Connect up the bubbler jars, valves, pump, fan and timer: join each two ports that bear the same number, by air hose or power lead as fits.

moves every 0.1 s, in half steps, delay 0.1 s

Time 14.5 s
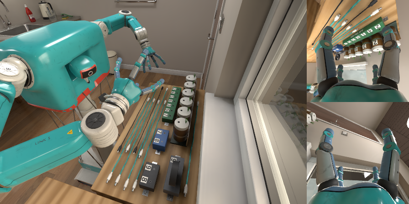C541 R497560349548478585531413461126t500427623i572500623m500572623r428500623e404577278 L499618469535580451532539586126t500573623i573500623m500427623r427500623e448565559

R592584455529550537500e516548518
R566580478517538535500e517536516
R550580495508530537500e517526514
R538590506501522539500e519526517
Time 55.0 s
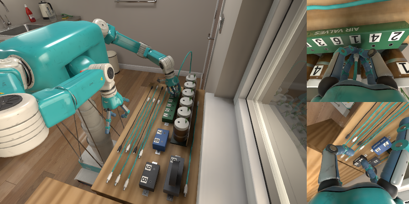C541 R460618361512599497595488470026t500480611i596500608m500520611r406500611e434552295 L533652443530595487466523591007t500506622i510500622m500486622r491500622e480607511

Li472496479r526496481
Li472496479r526496481
Li472496479r526496481
L500508502i472496479r526496481
L500516502i472496479r526496481
L498526502t500483489i472496479r526495481
L498530502i472496479r526495481
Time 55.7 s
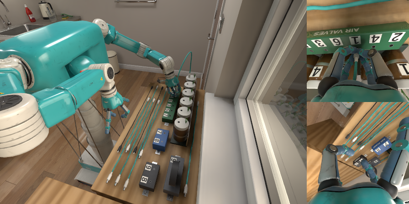C541 R460618361512599497595488470026t500480611i596500608m500520611r406500611e434552295 L533653442530595487466523591007t500506622i510500622m500485622r491500622e480607510

L500534502i472496479r526495481
L500528500t500480485m500530479r528500478
L500520500
L500510500
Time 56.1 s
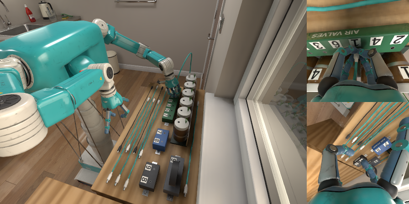C541 R459618361512599497595488470026t500480611i596500608m500520611r406500611e434552295 L533655443531594487466524591007t500506622i510500622m500485622r491500622e479608510

L500502500
L498494500
L498494500
L498494500
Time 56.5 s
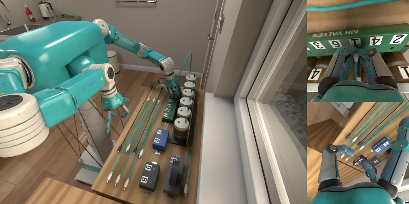C541 R460618361511599497595488470026t500480611i596500608m500520611r406500611e434552295 L533655443529595487466523591007t500506622i510500622m500485623r491500622e480607510

hold
hold
R498510500t500505500m500495500r498500498 Lt500490494i485500491m500517491r515500491
R496526501 Lt500499500i499500500m500501500r501500500
R495548503t500505500m500494500 L500496500t500501500i501500500m500499500r499500500
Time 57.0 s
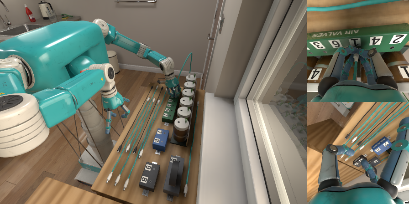C541 R460619361512599497595488470021t500483611i596500608m500517612r406500611e434553295 L533654443529595487466523591008t500506622i510500622m500485623r491500622e480607510

R496566501t500504500m500495500 Lt500502499i502500499m500498499r498500499
R496578501t500500499m500498499 L498496502t500503499i503500499m500497499r497500499
R498584502t500503498i499500501m500494497r498500498 L493492503t500510500i508500500m500492500r492500500
R498580502t500501500i501500500m500498499r497500497 L486486507t500519500i517500500m500484500r482500500
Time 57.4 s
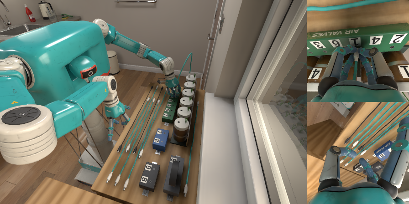C541 R460634361511599497595488470013t500486611i596500608m500512611r407500611e436565296 L533654443529595487466523591015t500510622i514500622m500482622r488500622e480607511

R500572500t500503499i498500502m500495497r498500498 L477478511500502500500t500525501i523500501m500478501r477500501
R502558498t500505497i495500504m500492495r501500501e502534509 L468470515498506498500t500525501i524500501m500477501r476500501
R502546498t500501500i501500500m500499500r497500497 L457466519497510495500t500516500i516500500m500486500
R502530500t500499502m500504503r497500497 L449464525495516493500m500495500r490500500
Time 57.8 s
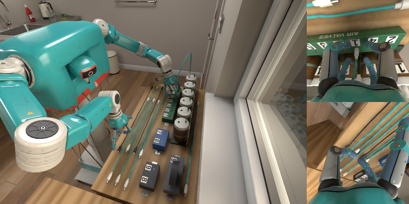C541 R461649361511599497595488470002t500491609i593500611m500506607r408500613e436573298 L528649445530594486469524592066t500538624i537500623m500459624r464500623e477606517

R500518500 L444462528494520492500i503500500
R500506500r498500498 L444464530494526490500m500501500
Rr498500498 L445468533492530488500
Rr498500498 L447470535491534486500
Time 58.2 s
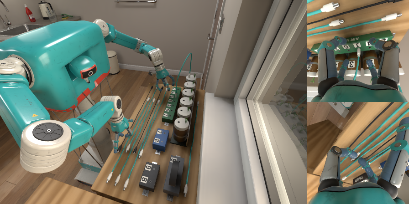C541 R461653361511599497595488470008t500489611i596500608m500511611r409500613e436575298 L516642451534591477487529595072t500543623i543500623m500457624r457500623e470602531

L449472536491534486500
R498498500r496500497 L449472536491534486500
L451472534491534486500
L454474531490532488500
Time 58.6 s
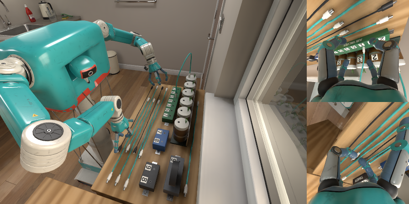C541 R461653361511599497595488470009t500489611i596500608m500511611r409500613e436575298 L505636458535585462514535592072t500543623i543500623m500457624r457500623e459593547

Rr497500497 L461478526492526490500
Rr497500497 L471484518494518492500
Rr497500497 L483488511497512495500
L491494504498506498500
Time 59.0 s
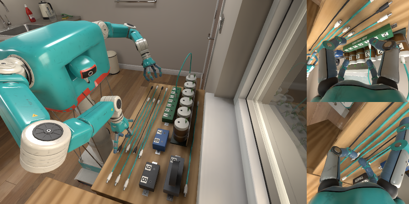C541 R461653361511599497595488470009t500489611i596500608m500511611r407500611e436575298 L498632463534581452533538586072t500543623i543500623m500457624r457500623e451583555

L498496502
hold
hold
R500506500500498500500
